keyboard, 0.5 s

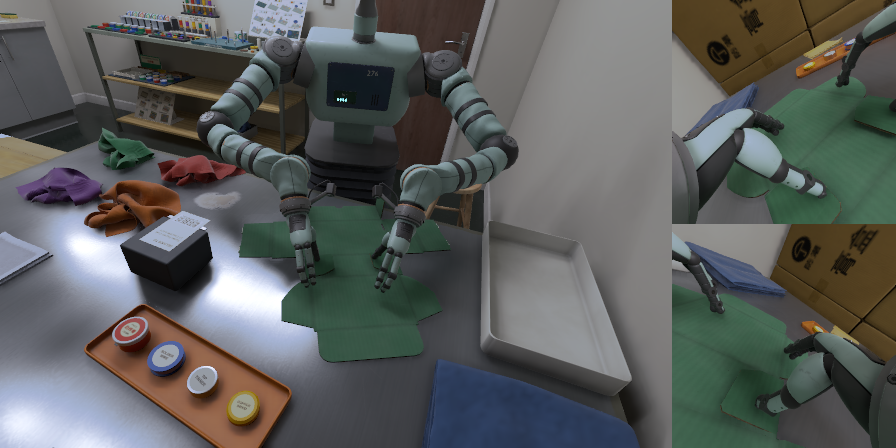R -15 486 502, 30 94 -18, -7 -16 -98, 73, tips 16 4 104, 18 89 104, 3 90 105. L 125 485 499, -32 94 -11, 9 15 98, 81, tips 22 11 103, 18 -89 104, 3 -90 106. Base. Camera 509, 4 59 80, 100 -7 0

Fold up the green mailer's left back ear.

R> z8 L> x10 thumb -6 1 1
